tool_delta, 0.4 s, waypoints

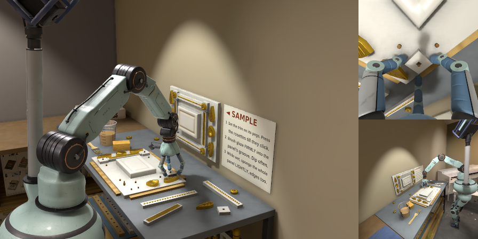R -31 714 1623, 6 100 3, 73 -7 68, 56, tips 0 -36 147, 31 18 147, -31 18 147. Base. Camera 755, 0 27 96, 100 -1 0

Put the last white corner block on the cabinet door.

R479499474500500500508t500496500i504502500m497502500
